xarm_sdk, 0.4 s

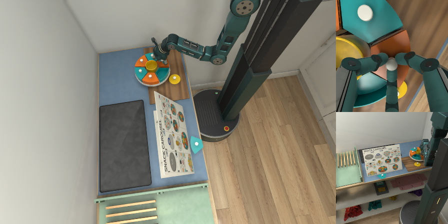R 424 -161 107, -1 -25 -97, -99 12 -2, 15, tips 0 -16 152, 13 7 152, -14 8 152. Base. Camera 440 620 1117, 0 -37 -93, -99 15 -6
arm.set_servo_cartesian([423.8, -161.2, 106.7, -178.7, -14.3, -97.5])
arm.set_gripper_position(86)
arm.move_thumb(0.0, -16.0, 152.1)
arm.move_index(12.8, 7.4, 152.4)
arm.move_middle(-14.3, 8.2, 152.0)
base.move(0.0, 0.0, 0.0)

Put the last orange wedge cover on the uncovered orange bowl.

arm.set_servo_cartesian([422.7, -161.6, 101.4, -174.7, -12.1, -98.7])
arm.set_gripper_position(1)
arm.move_thumb(0.0, -9.7, 149.1)
arm.move_index(6.8, 2.4, 149.4)
arm.move_middle(-8.2, 3.2, 148.8)
